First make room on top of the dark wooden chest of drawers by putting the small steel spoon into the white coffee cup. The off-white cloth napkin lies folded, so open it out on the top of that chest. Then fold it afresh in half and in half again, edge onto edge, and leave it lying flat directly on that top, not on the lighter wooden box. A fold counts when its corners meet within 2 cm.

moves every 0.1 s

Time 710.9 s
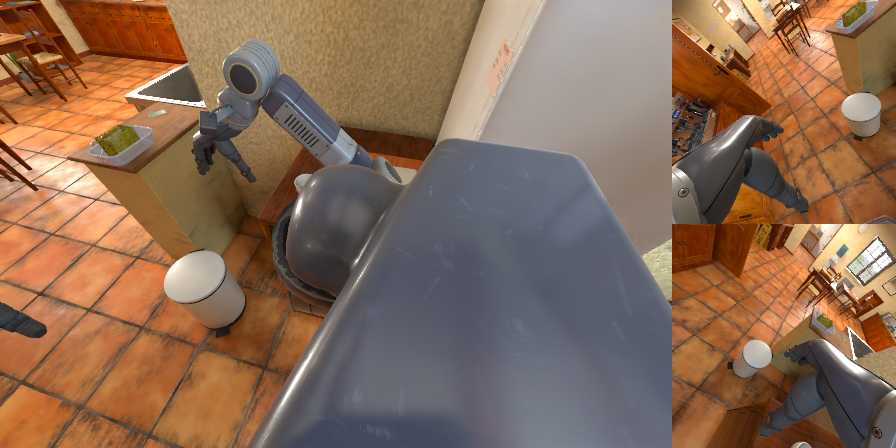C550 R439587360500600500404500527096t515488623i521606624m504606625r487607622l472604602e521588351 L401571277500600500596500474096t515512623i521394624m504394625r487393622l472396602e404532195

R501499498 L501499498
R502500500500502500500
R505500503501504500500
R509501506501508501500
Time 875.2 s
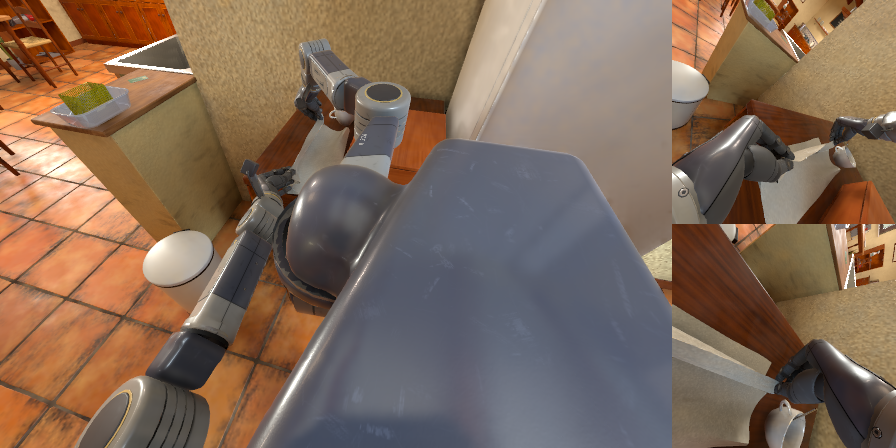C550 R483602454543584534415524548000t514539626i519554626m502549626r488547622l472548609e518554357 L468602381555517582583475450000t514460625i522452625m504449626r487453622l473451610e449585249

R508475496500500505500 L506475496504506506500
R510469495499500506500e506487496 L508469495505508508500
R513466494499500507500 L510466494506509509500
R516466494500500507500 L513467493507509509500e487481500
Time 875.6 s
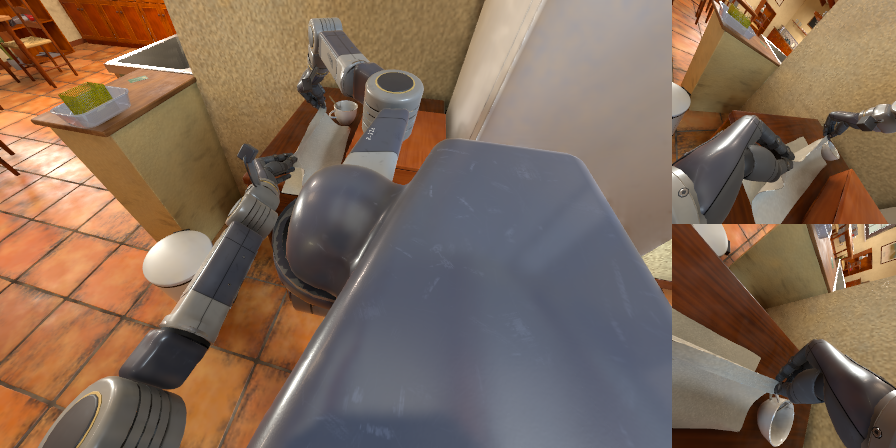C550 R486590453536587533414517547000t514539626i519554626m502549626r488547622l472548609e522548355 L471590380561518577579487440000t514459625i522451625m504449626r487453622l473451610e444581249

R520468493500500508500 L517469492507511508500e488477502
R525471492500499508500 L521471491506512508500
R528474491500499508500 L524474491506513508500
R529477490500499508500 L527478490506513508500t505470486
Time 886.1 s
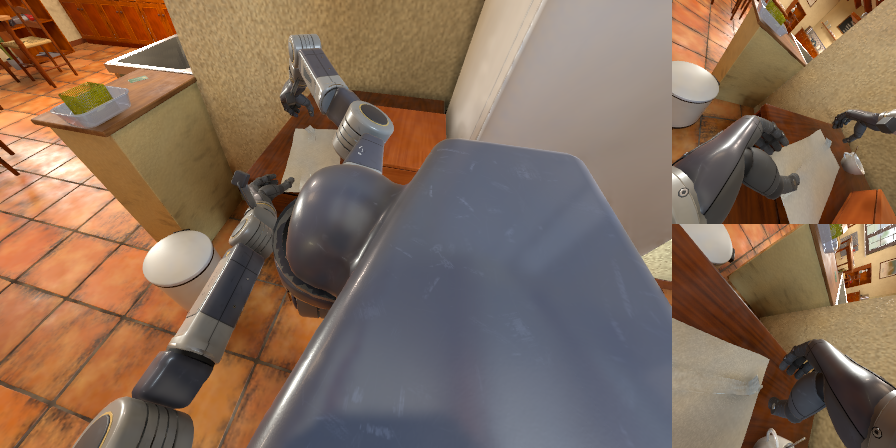C550 R471598454534586537411517543044t515518624i521577625m504577625r487577622l473579609e512563358 L462605376551518584585473455044t515483624i521423625m504424625r488423621l473421609e443590245

R500476488499510509500 L494489486501501513500
R500481489499509508500 L495488489501501516500
R500487492499506506500 L495488492501501515500
R500492494499503503500 L496490493501501513500
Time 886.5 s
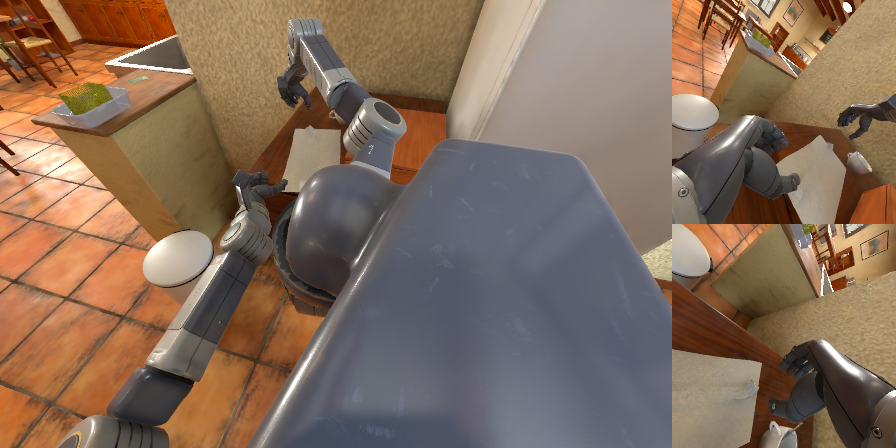C550 R470590450528591532416508553044t515518624i521577625m504577625r487577622l473579609e516561358 L459601371547527584588492454044t515483624i521423625m504424625r488423621l473421609e437591241

R500496496 L497493495501501509500
R500498498500501501500 L499495497500500505500
L500497498500500502500
R502499499500500500500 L501499498
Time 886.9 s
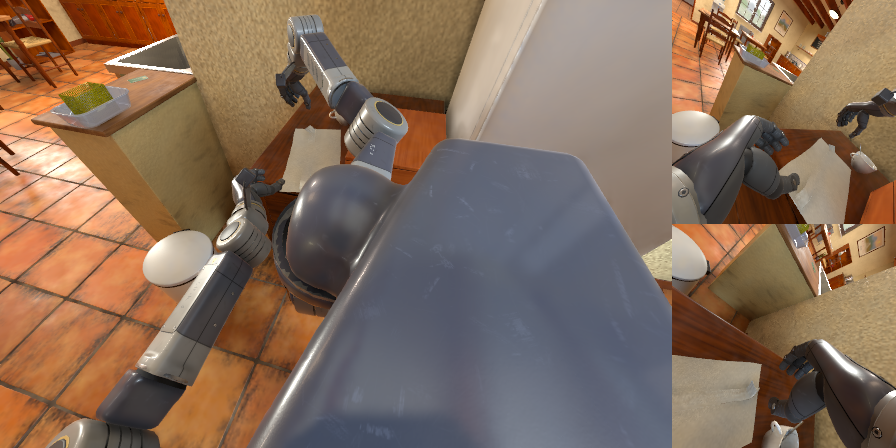C550 R470589449527591531417507555044t515518624i521577625m504577625r487577622l473579609e517561357 L458599370544531584588501453044t515483624i521423625m504424625r488423621l473421609e436590241

Le499496501
hold
R500499498
hold
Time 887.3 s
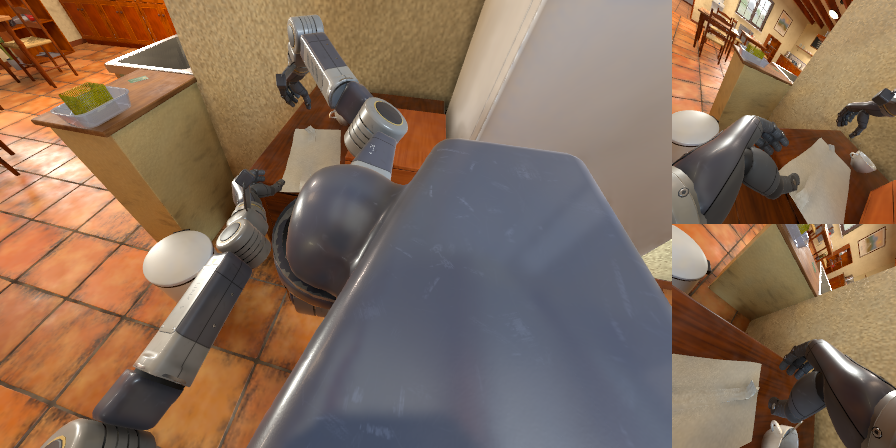C550 R470589449528591531417507555044t515518624i521577625m504577625r487577622l473579609e517561357 L458599370544531584588501453044t515483624i521423625m504424625r488423621l473421609e435590240

hold
hold
L501499499
hold
L501498499
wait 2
Rt500499500i500501501m500499500
Rt500493501i499508502m500490497r500494498l500499500
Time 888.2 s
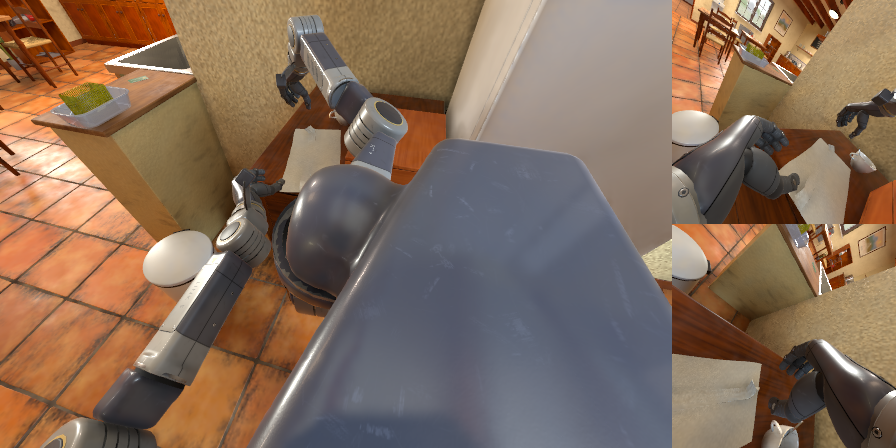C550 R470589449528591530417507555044t515517624i521577625m504577625r487577622l473579609e517561357 L458599370544531584588501453044t515483624i521423625m504424625r488423621l473421609e435590241

Rt500482501i497518501m501475480r501477487l502485497
Rt500475499i495524498m502469460r502466467l506464482
Rt500478498i495520497m502481461r502471454l506464463
Rm501492475r502488462l503479458
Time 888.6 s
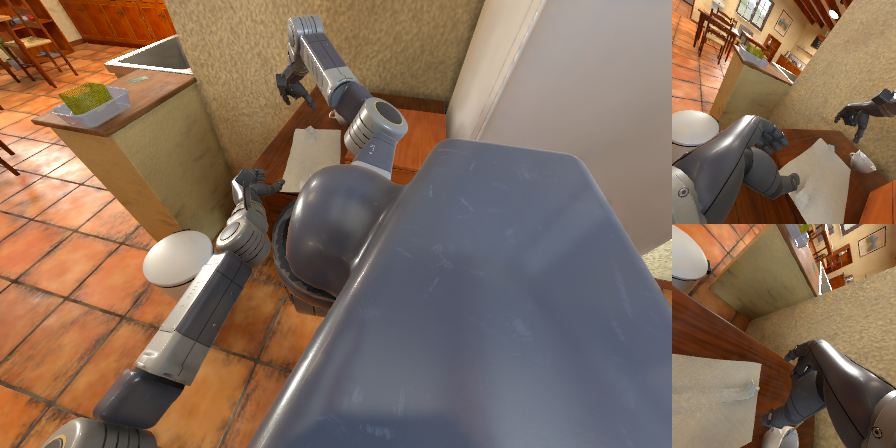C550 R470589449528591530417507555065t515493624i516602625m506545588r489542589l478544590e517561357 L458599370545531584588501453044t515483624i521423625m504424625r488423621l473421609e435590241

Rm501499488r501498479l501494473
Rm500499494
Rt500499500m500500496r500500496l501500495
R501499498500501501500t500512501i500492502 L501500499500501502500t500509500i500492500m500491500r500492500l500491500
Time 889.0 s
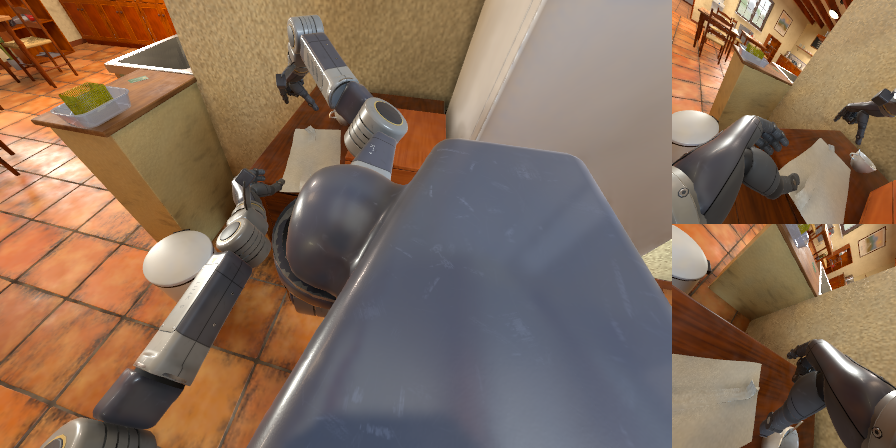C550 R470589449528591531417507555072t515488623i515606624m506543575r490540567l479538562e517561357 L458599370545531584588501453044t515483624i521423625m504424625r488423621l473421609e435590241

R501499499500502501500t500511501i500488502l500501497 L502501499500501504500t500510500i500490500m500490500r500490500l500490500
R502499500499504502500t500514501i500486501 L503502499500502507500i500492500
R502499501499506504500i500488500 L504503499499504511500l500498500
R502500501499508506500t500506499i500489500 L505504499499506515500
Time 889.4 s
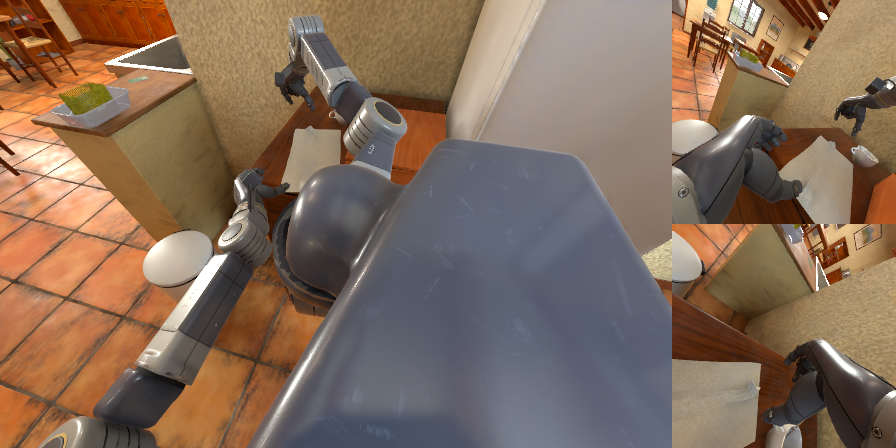C550 R471589450527592528419506558050t515502625i515592626m506544575r490540566l479539560e517561358 L459600371544535583587508451063t515492624i521414625m504414625r488413621l473411609e435589241

R503501501498509506500t500510500i500488500 L505505500499506516500
R503501501498510506500t500511500i500488500 L506505500499506516500
R503500501498510506500t500510500i500488500 L507505499499506516500
R503500501498509506500t500509500i500495500 L506505499499506516500e500491504
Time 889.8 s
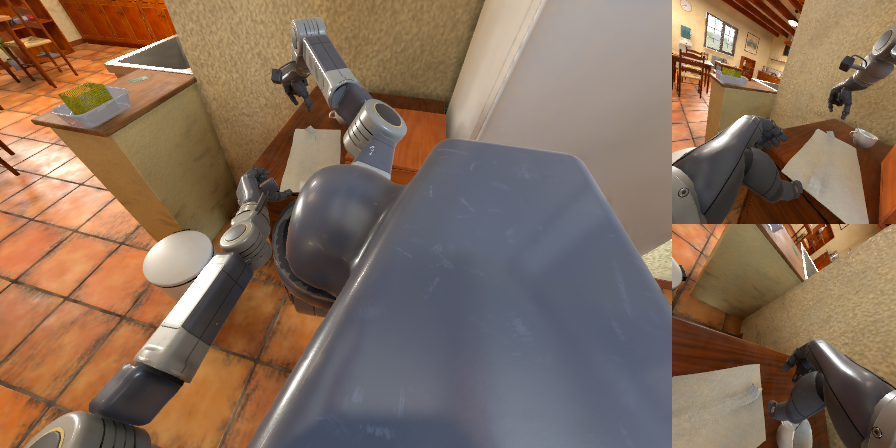C550 R471590451521595521429500570030t515514625i515575626m506543575r490540566l479539560e517562357 L461604371541549577576529442064t515493624i521414625m504414625r488413621l473411609e435587242

R503500502498509505500t500509500i500495500 L506504500499506516500e501489505
R502500502499509505500t500501499i500495499 L506504500499506516500e501489505
R502500501499509506500t501509498i502485497m500500497r500500498l500500498 L508504500499506516500
R503501501498509506500t500502500i500498500m500500499r500500501l501500500 L508504500499506517500
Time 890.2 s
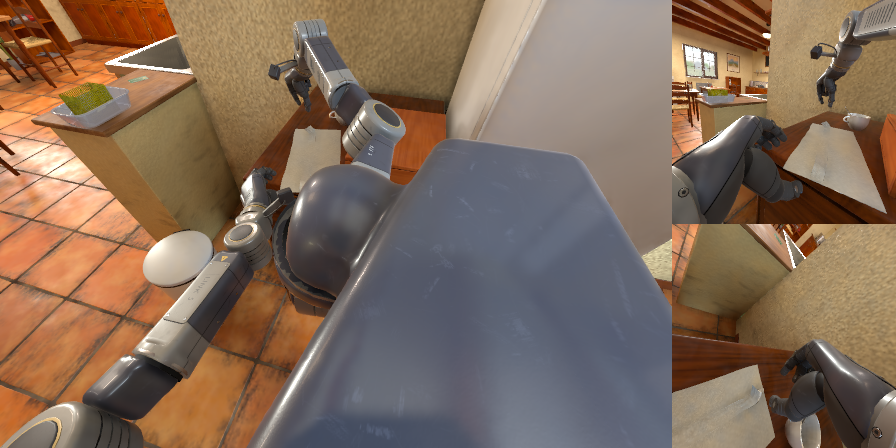C550 R472591452515597516440496580019t515521624i516567625m506543574r490540565l479539559e516562358 L463606371534559573561545435064t515493624i521414625m504414625r488413621l473411609e435583243

R503500501498510506500t501512498i501492498m500500499r500500499l500500499 L509505501499506517500
R503500501498510506500t500499501i499507502m500500502r500500501l500500501 L510505501499506516500
R503501501498509506500i499506501e499498500 L512505501499506516500
R502502500498509506500t499495501 L513506502499506516500
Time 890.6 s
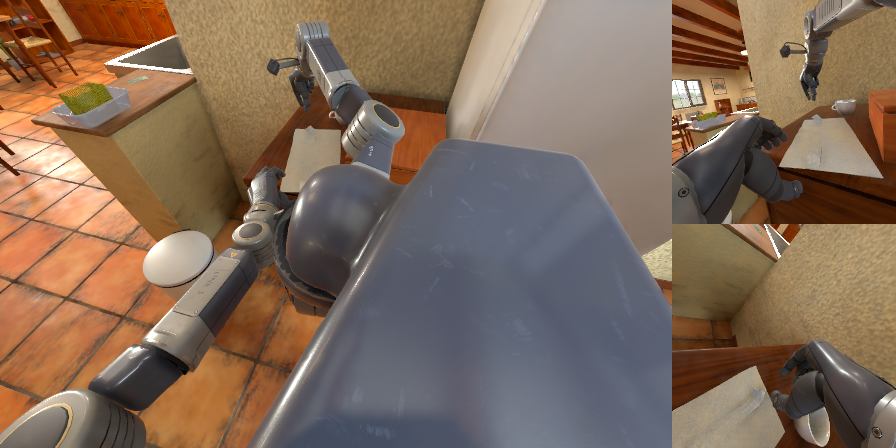C550 R473592453508599511452494588015t516525624i516568625m506543574r490540566l479539559e516562358 L467609372525568569542557429064t515493624i521414625m504414625r488413621l473411609e437579246

R503501500499509505500 L514505503499506516500
R503501500499509505500 L514504503500506516500
R503502500498509506500 L515504503499506516500e515489509
R503506501498508505500 L519505503499506516500e519488512
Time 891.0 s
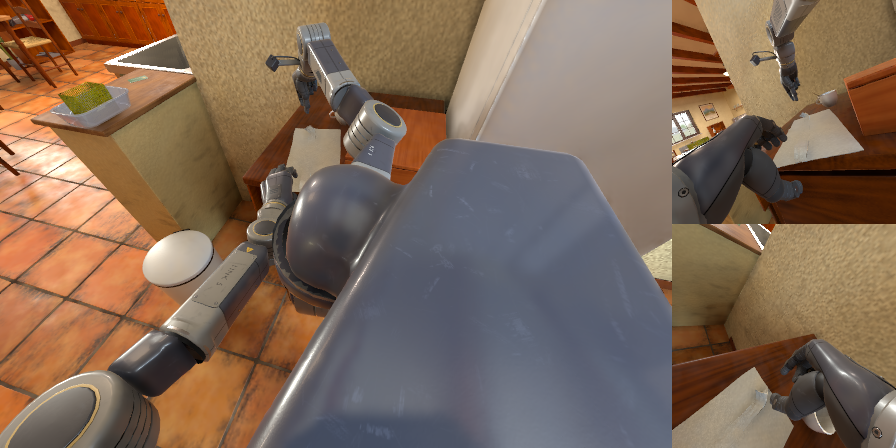C550 R473593454501600508465493594019t515523624i515570625m506543575r490540566l478539559e517562357 L473612374514574566520563425064t515493624i521414625m504414625r488413621l473411609e442576249

R503513502499506504500 L526506505499506516500
R502519501 L530509506499505514500
R501521499500501501500 L528508506500504512500
R501517498 L520509503500503508500
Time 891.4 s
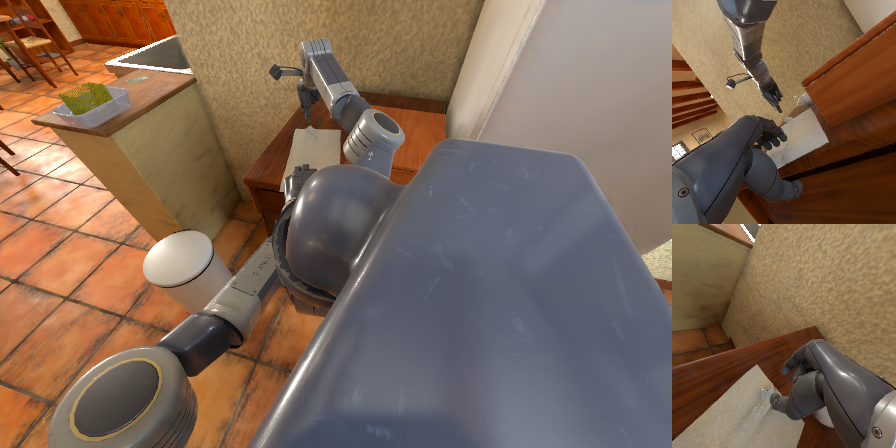C550 R473601455498600507471493595019t515523624i515570625m506543575r490540566l478539559e516567357 L484616377503576565500565424064t515493624i521414625m504414625r488413621l473411609e453574254

R501511498 L510510500
R500505498 L502508498
hold
hold
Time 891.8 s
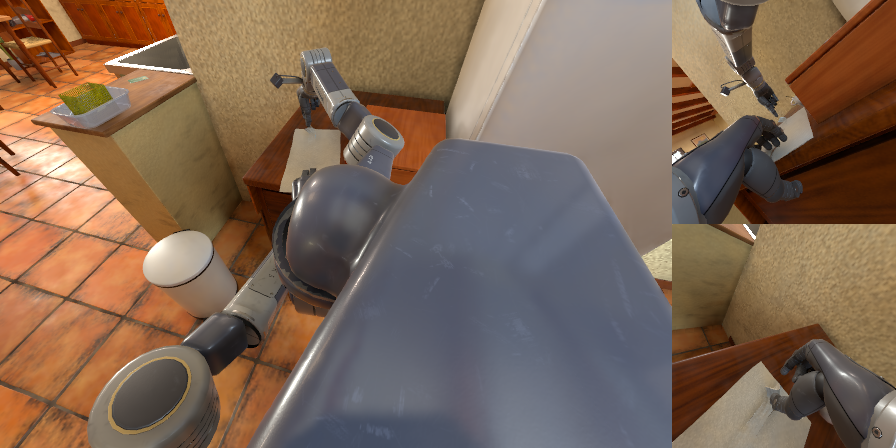C550 R473604455498600507471493595019t515523624i515570625m506543575r490540566l478539560e517569357 L486619378501576565498565424064t515493624i521414625m504414625r488413621l473411609e456577254

hold
hold
R501501497500501500500 L501500498
R501504496499502500500 L501501498
R501508495498503499500 L501502498
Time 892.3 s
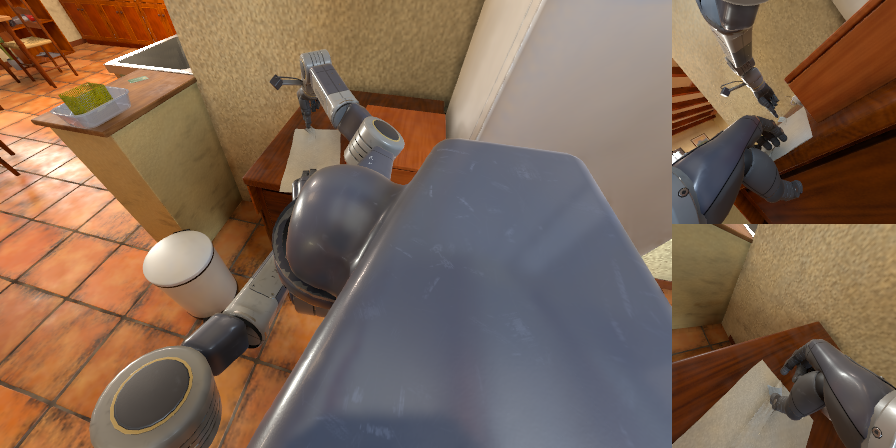C550 R474606454498600506473494596019t515523624i515570625m506543575r490540566l478539560e517569357 L486620378502576565498565424064t515493624i521414625m504414625r488413621l473411609e457577254

R500510495497503499500 L501503498
R500511496 L501503498499499500500
R500510497 L500502498
R501506498 L500501498500500500500
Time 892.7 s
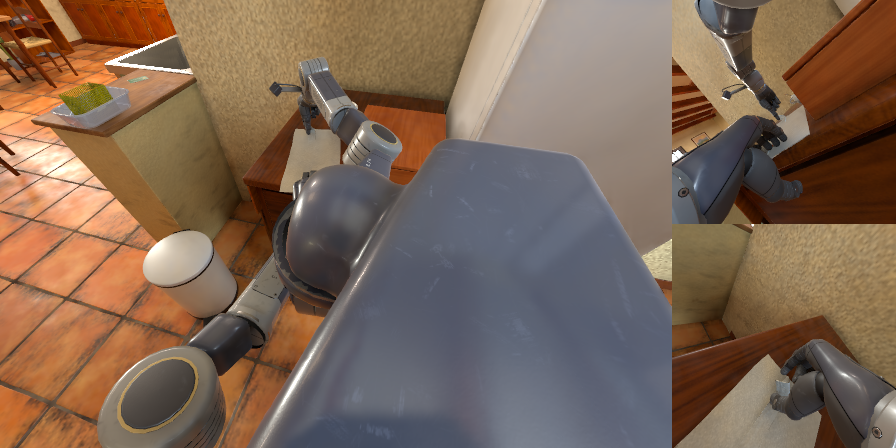C550 R473611453499600503475497597019t515523624i515570625m506543575r490540566l478539560e516571357 L486621378501577564498564423064t515493624i521413625m504413625r488413621l473411609e458578254

R501503498
L500501498
R500500499
hold
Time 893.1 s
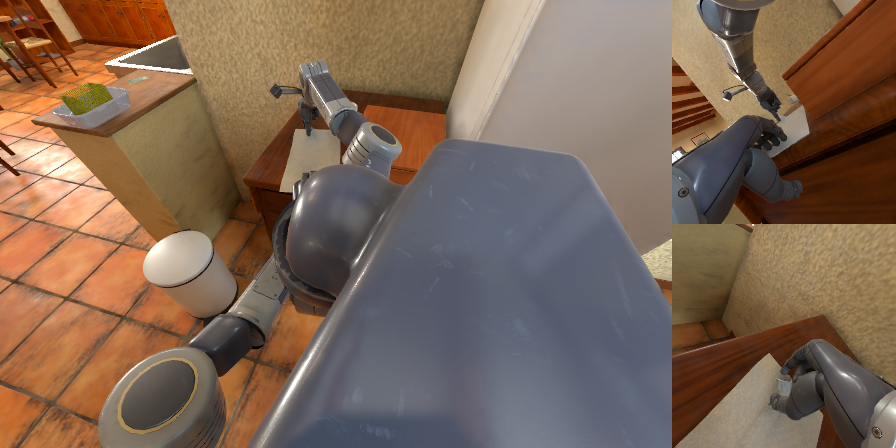C550 R473612453499600503475496597019t515523624i515570625m506543575r490540566l478539560e516572357 L486621378501577564498564423065t515493624i521413625m504413625r488413621l473411609e458578254

Li499502500
Rt500505500i500496500 Li499502501
Ri500495500 Lm500502500
Rt500505500i500495500
Rt500504500i500495500
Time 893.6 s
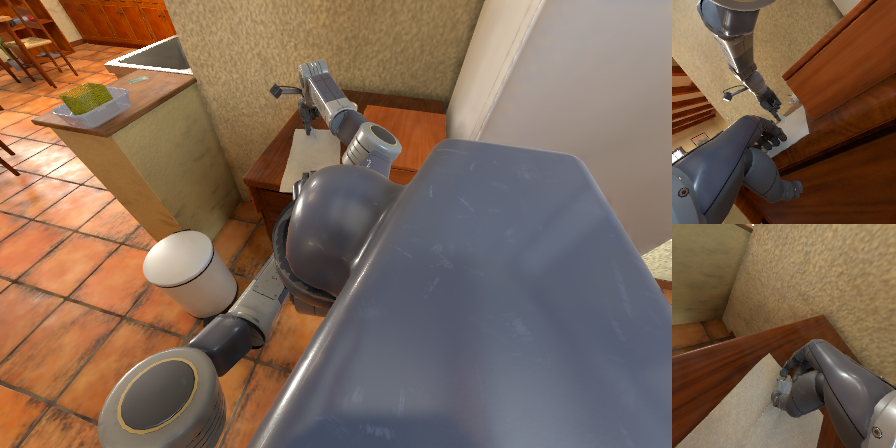C550 R473612453499600503475496597012t515528624i515566626m506543574r490540566l478539560e516572357 L486621378501577564498564424065t515493624i521413626m504413625r488413621l473411609e458578254

Rt500504500i500495500
Rt500504500i500494500 Li500503500
Rt500504500i500494500
Rt500504500i501494500
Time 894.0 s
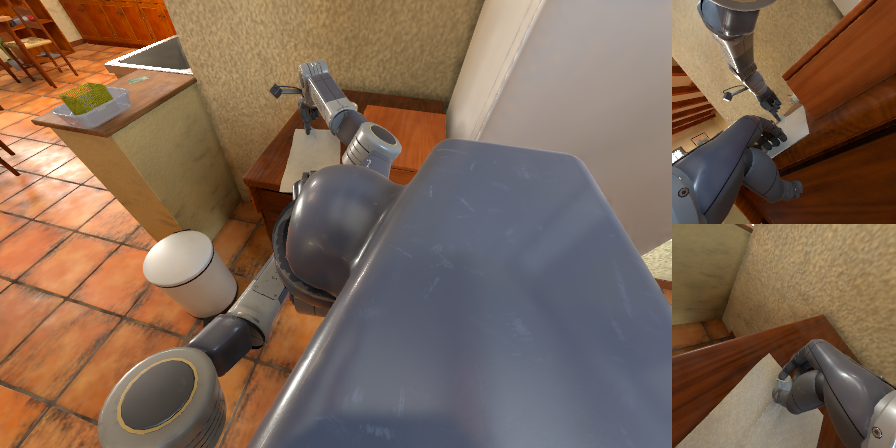C550 R473612453499600503475496597004t515533624i516560626m506543574r490540566l478539560e516572357 L486621378501576564498564424065t515493624i521413626m504413625r488413621l473411609e458578254

Rt500504500i501494500
Rt500504500i501494500
Rt500504500i501494499 Li500503499m500502500
Rt499505500i500496499
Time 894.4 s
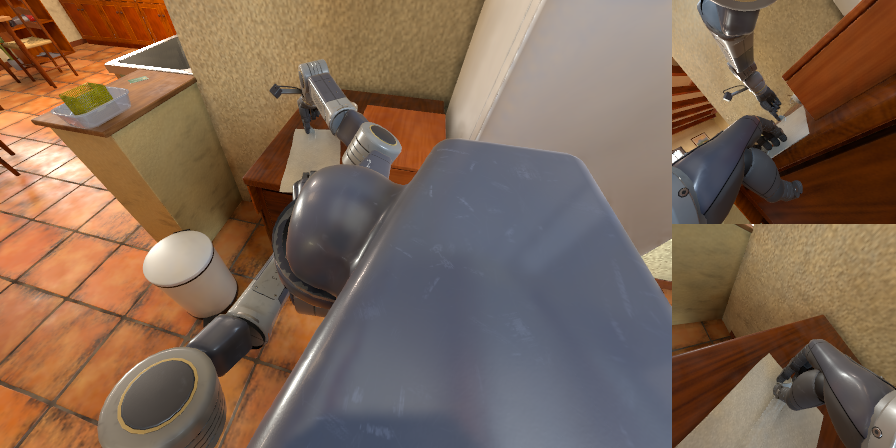C550 R473612453499600503475496597000t515537624i517553626m506543574r490540566l478539560e516572357 L486621378501576564498564424065t515493624i521413625m504413625r488413621l473411609e458578254

Rt500505500i501494498
Rt500506500i501495499 Li500503500
Rt500507500
hold
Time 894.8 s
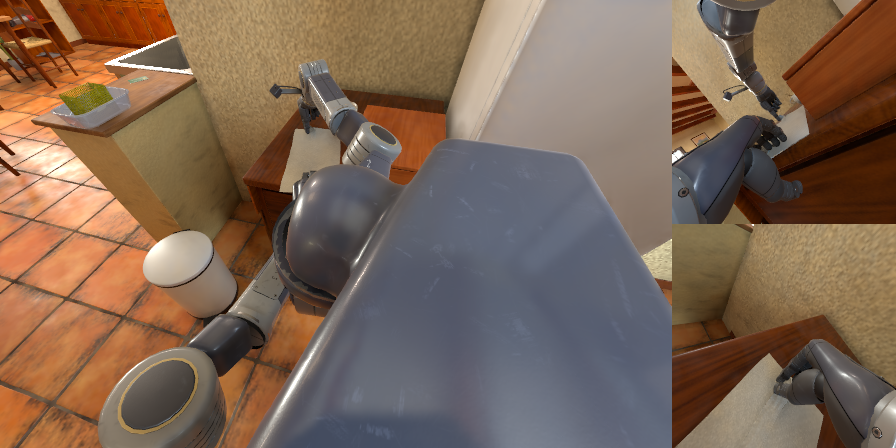C550 R473612453499600503475496597000t515539626i517553626m506543574r490540566l478539560e516572357 L486621378501577564498564423064t515493624i521414625m504414625r488413621l473411609e458578254

Rt501511496i501490497m500500499 Li500503501
Rt502521493i503480492m500500497r500500497l501500497
Rt503527489i505473488 Lm500502501
Ri505475488m500500497r500500497
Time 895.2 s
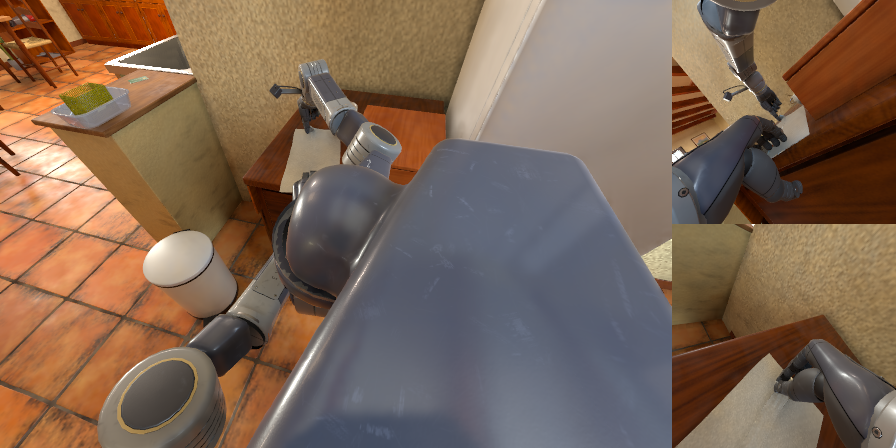C550 R473612453499600503475496597000t515542626i517551626m506543572r490540564l479539557e516572357 L486621378501576564498564424064t515493624i521414626m504414625r488413621l473411609e458578254

Rm500500497r500500497l501500497
Rt502527489m500500497 Lm500502500
Rm500500497r500500497
Rm500500497r500500497l500500498
Rm500500497l500500498
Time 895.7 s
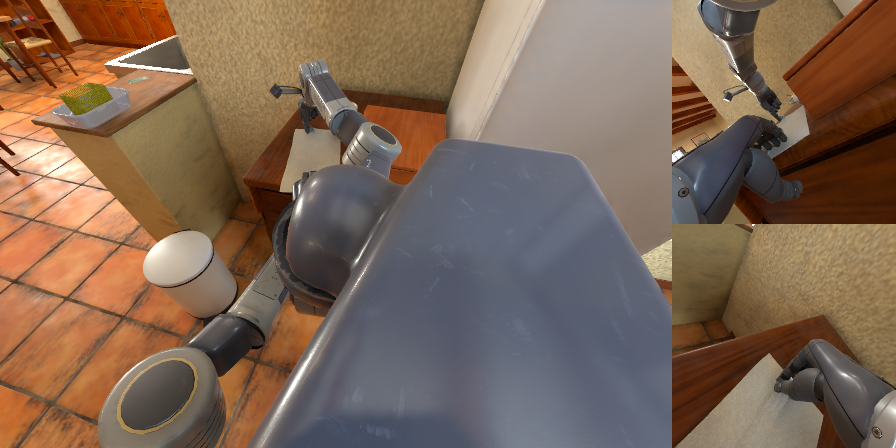C550 R473612453499600503475496597000t515542626i517552626m506544567r491540560l479539554e516572357 L486621378501576564498565424064t515493624i521414626m504414626r488413621l473411609e458578254

Rm500500497r500501498l500501498
Rm500500497 Li501502500m500501499
Rm500501498r499501499l500501499
R500497499m500501498r499501499l500501499 L501503498
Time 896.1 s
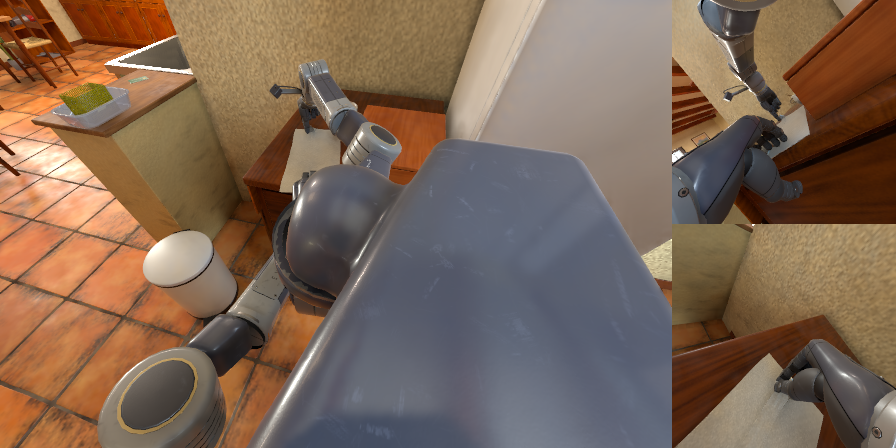C550 R473612453499600503475496597000t515542626i517552626m506544564r490541558l479540552e516572357 L486621378501576564498564424064t515493624i521414626m504414625r488413621l473411609e458578254

R498496500m500501499 L501505498
R495494502r500501499l500501499
R493493504r500501499 Li500503500
R492493505
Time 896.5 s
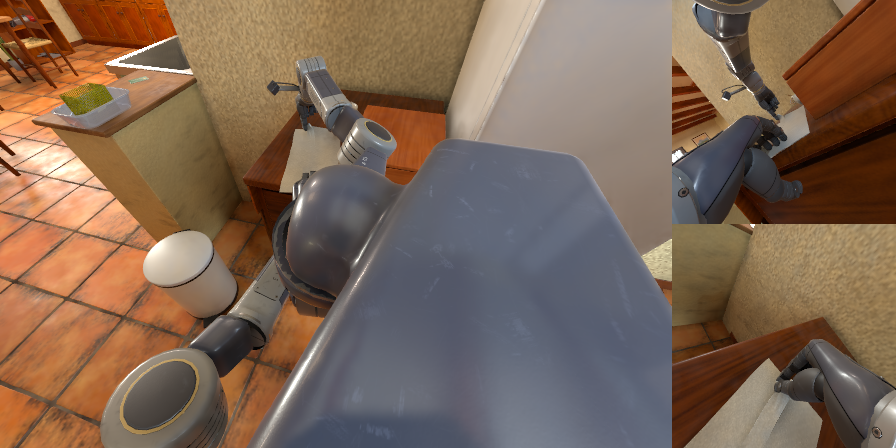C550 R471610455499600503475496597000t515542626i517552626m506545563r490542556l478542551e513570358 L486622378501576565498565424065t515493624i522413625m504413625r488413621l473411609e458579254

R491495506r500502499 Li499504500
R491498506502499500500
R492501506503498500500
R493502505503498500500 Lm500502501
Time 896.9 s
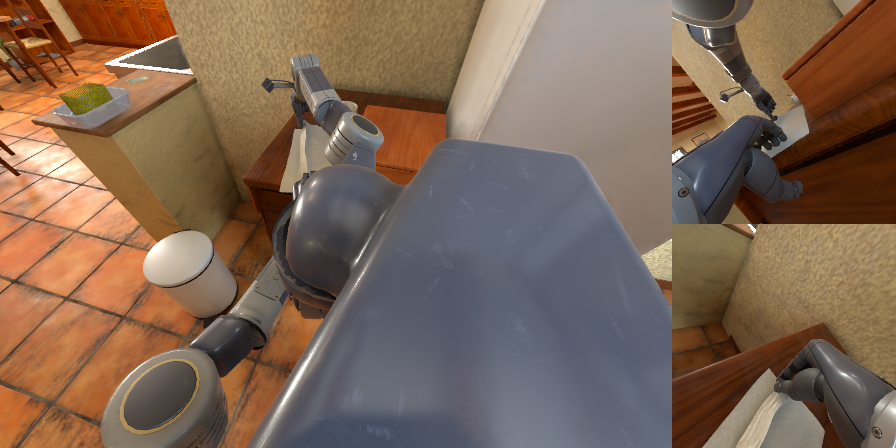C550 R468609458499600505474495596000t515542626i517552626m506545563r490543556l478542551e506568359 L486622378501576565498565424065t515493624i521413625m504413625r488413621l473411609e458579254

R494502504503499501500
R497502502502499501500 Li500505500
R498501501 Lm500503500
hold
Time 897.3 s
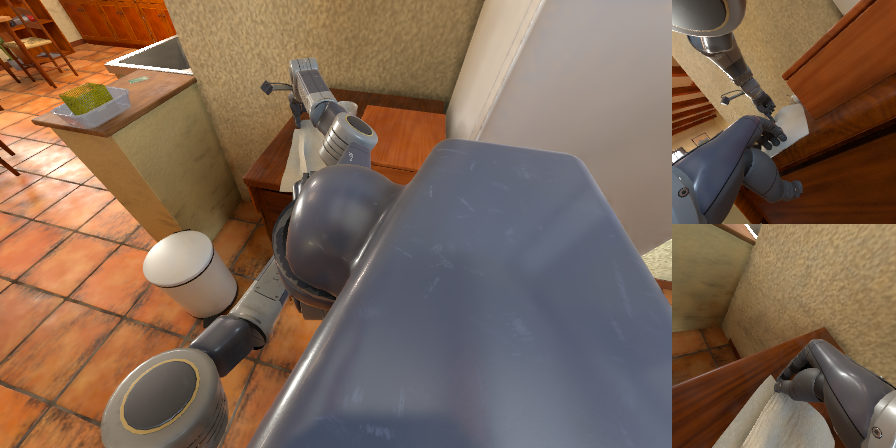C550 R465610460498600508472492596000t515542626i517552626m506545563r490543556l478542551e504568359 L486622378501576565498565424065t515493624i521413625m504413625r488413621l473411609e458579254

R500499499501500500500
Li500505501
Lm501504500
hold
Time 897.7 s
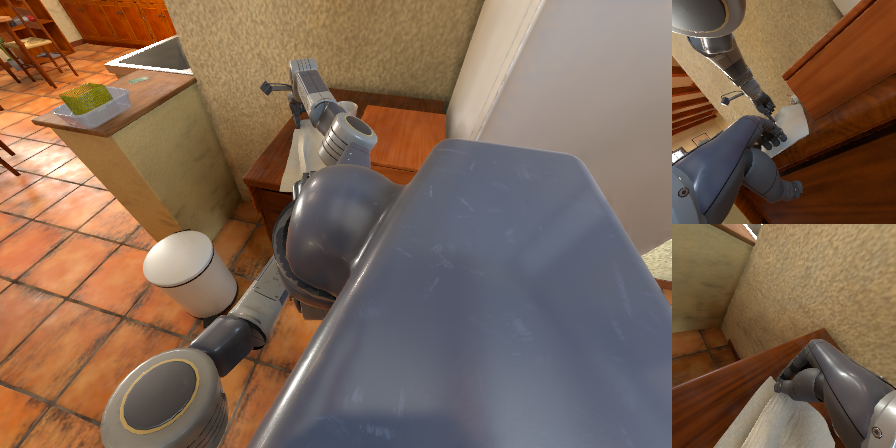C550 R465610460498600509472491596000t515542626i517552626m506545563r490543556l478542551e504568359 L486621378501576565498565424064t515493624i521413626m504413626r488413621l473411609e458579254

hold
Li500505500
hold
R501499498499501502500
R501499498499501504500
R501499498498502507500
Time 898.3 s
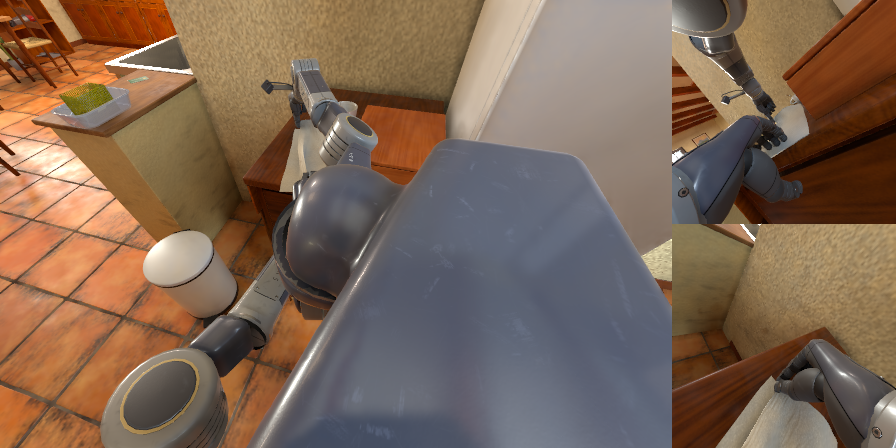C550 R465610460494600507473491596000t515542626i517552626m506545563r490543556l478542551e504569359 L486621378501576565498565424064t515493624i521414625m504414626r488413621l473411609e458579254

R501500498496503511500
R502501498495504513500 Lm500504499
R502500498496505513500
R502500498496505514500
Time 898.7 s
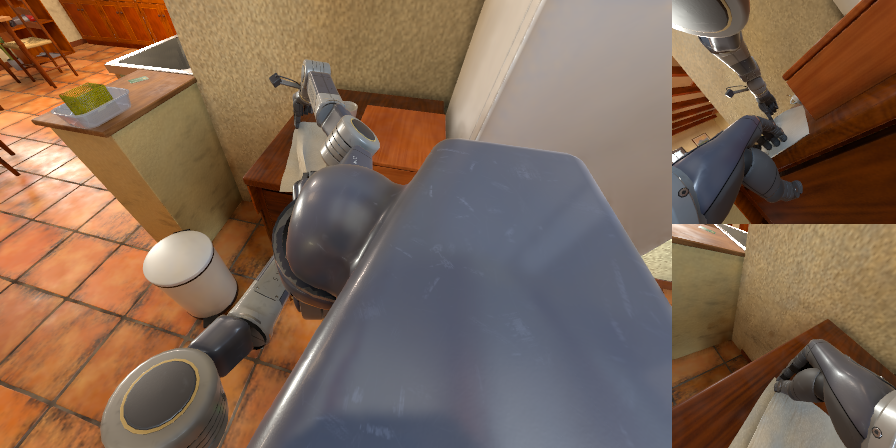C550 R464610459475597502481494598000t515542626i517552626m506545563r490543556l478542551e505570359 L486621378501576565498565424064t515493624i521414625m504414625r488413621l473411609e458579254

R502500498495505514500 Lm499503500
R502501498495505514500
R501500498496504513500
R501501498496504512500
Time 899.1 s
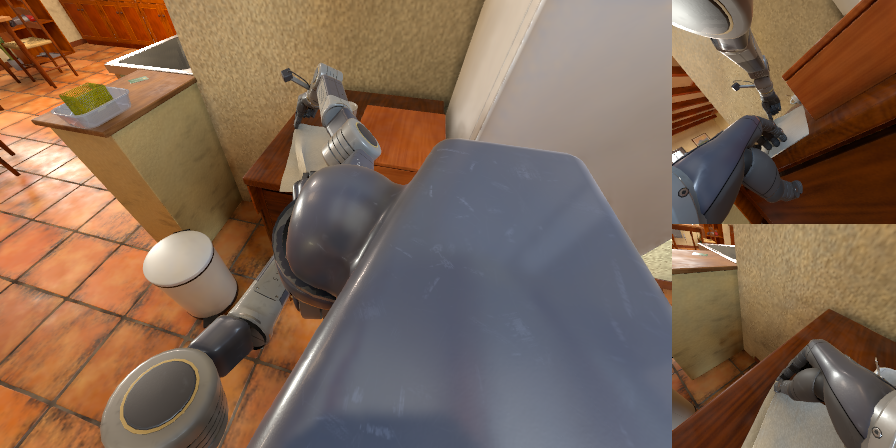C550 R464611459456590497489498599000t516542626i517552626m506545563r490543556l478542551e506571358 L486621378501576565498565424064t515493624i521414625m504414625r488413621l473411609e458579254

R501500498496503510500 Lm500503500
R501500497498502507500 Li500505500
R500499497499502505500
hold
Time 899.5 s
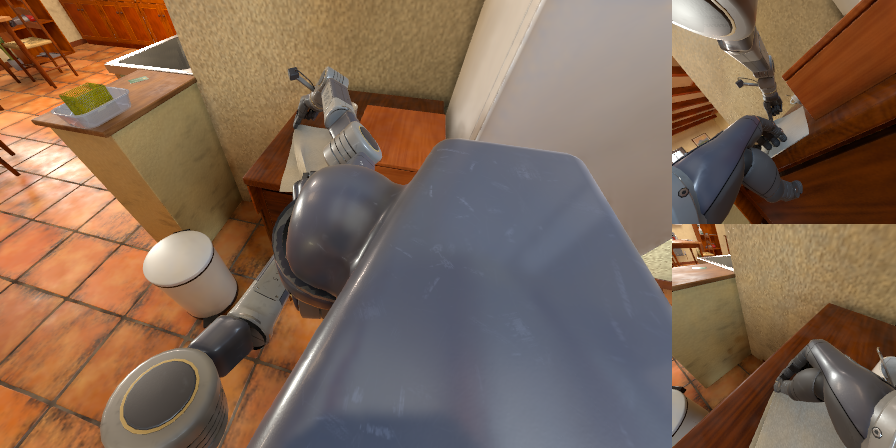C550 R464611459447585496492500600000t516542626i517551626m506545563r490543556l478542551e507573358 L486621378501576565498565424064t515493624i521414625m504414625r488413621l473411609e458579254

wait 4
Lm500502500
R500500497
hold
R501499498 Li500506500
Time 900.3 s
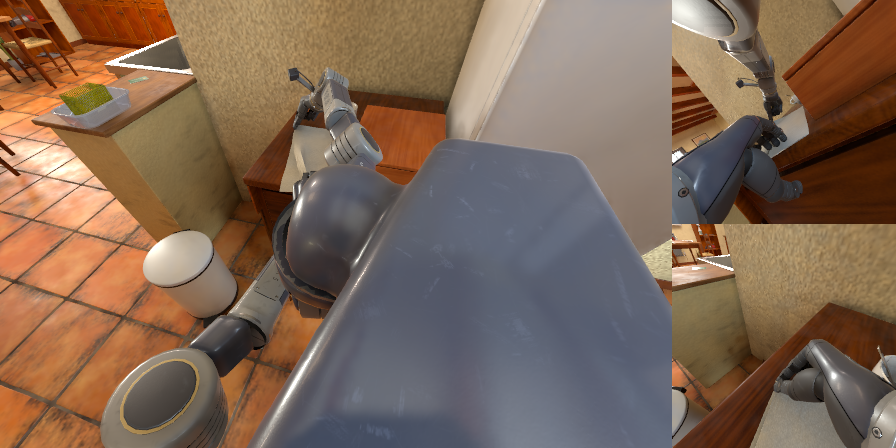C550 R463611459447585496492500600000t516542626i517551626m506545563r490543556l478542551e507573358 L486621378501576565498565424064t515493624i521413625m504414625r488413621l473411609e458579254

hold
Rt502525490i505477489
R500499500501500500500t501511495i502490495m500499504r500499502l501499503 L500505498m500502501
R500499501503500499500t499492499i499509500m500500507r500498506 L500506498
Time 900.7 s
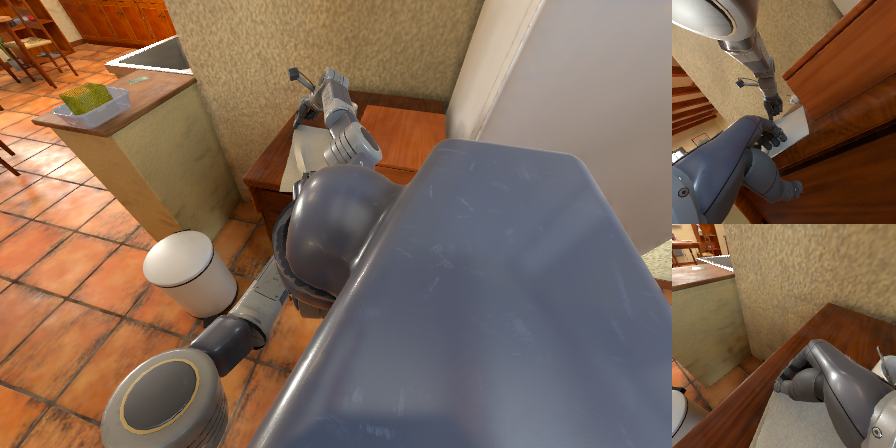C550 R464611459447585496492500600000t516542626i516552626m506544564r490543556l478541551e507573358 L486621378501576565498565424064t515493624i521414625m504414625r488413621l473411609e458579254

R500499502504500499500t500485499i499518500m500499510r500497509l501498507
R500500502504500499500t499482499i498518500l500499504
R500500503503500499500i499512500r500499505
R500500503503500499500t500494500i500503500l500500502
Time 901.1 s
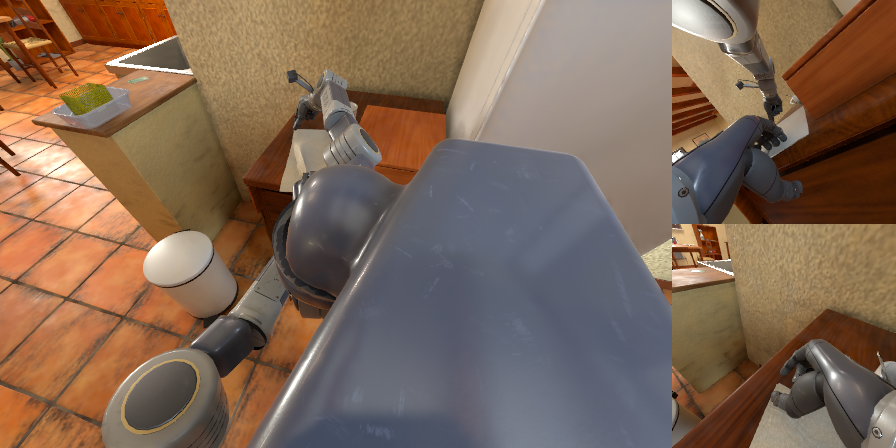C550 R463611461449586501492494600017t515525624i515570626m506543574r490540565l479540557e506573358 L486621378501576565498565424064t515493624i521413625m504413626r488413621l473411609e458579254

R499499502503500500500t500499500i500499500m500500501
R500500501503500500500
R500499500503500500500t500501500l500500501 Lm500503500
R501497500502500499500
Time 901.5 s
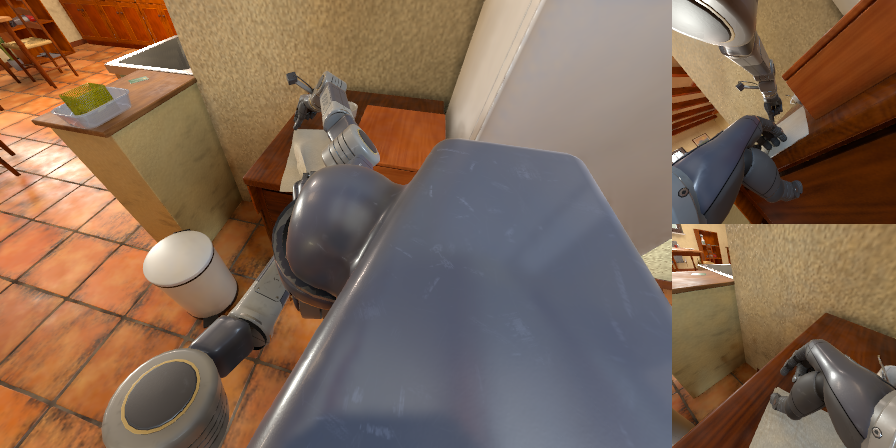C550 R463611463449586504492490599018t515524624i515570626m506543574r490540566l479539559e506574358 L486621378501576565498565424064t515493624i521413625m504413625r488413621l473411609e458579254

R501492499501500497500
R501484496501499494500e505491502 L500504498
R502474490501498490500e513489502 L500501498i500507500
R505471484500496487500e515487501 L500497498
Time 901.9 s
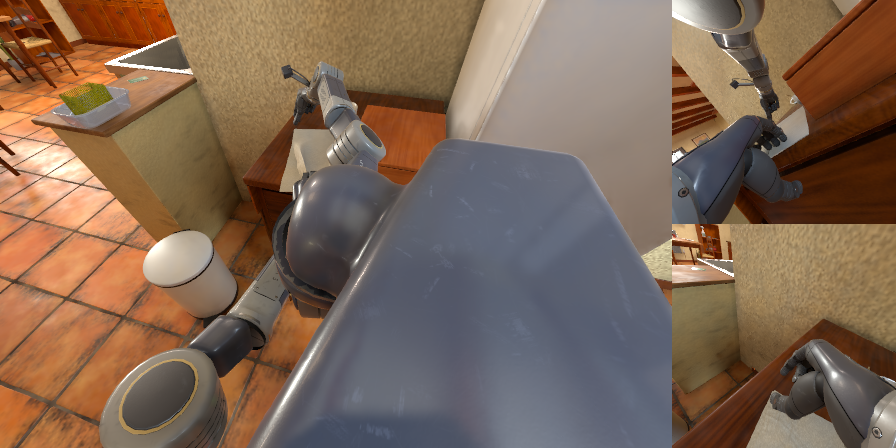C550 R464605461457590505489489599017t515524624i515570626m506543574r490540566l479539559e510571358 L486621378501576565498565424064t515493624i521414625m504414625r488413621l473411609e458578254

R507476479498493487500 L500491497
R508482475496491487500 L498487496i500504500m500501500
R510485471496491487500 L495487494501500500500i500498500m500498500e488491498
R511486469496490488500 L492489492504500500500i500495500e485497497
